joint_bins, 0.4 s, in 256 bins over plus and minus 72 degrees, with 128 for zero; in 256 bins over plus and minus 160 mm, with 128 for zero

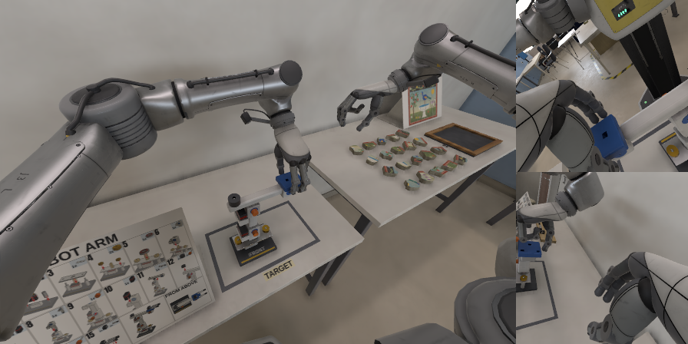R joints 67 84 -49 80 136 -78 -42, 621 -433 351, -9 26 -96, 50 85 18, 38, tips 14 23 134, 25 78 135, 7 77 136, -11 43 72. L joints 100 14 -71 74 137 -87 -85, 490 -179 273, -3 -4 -100, 97 25 -4, 65, tips 12 -10 134, 26 -91 135, 7 -91 136, -11 -45 64. Torso joints 667. Base. Camera 139 -21 634, 74 -15 -66, -20 -98 0

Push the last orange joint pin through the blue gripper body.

128 128 128 128 128 128 128 93 128 128 128 128 128 128 128 128 128 128 128 128 132 133 128 131 133 130 133 146 129 124 128 128 131 128 127 132 128 128 129 131 127 128 128 128
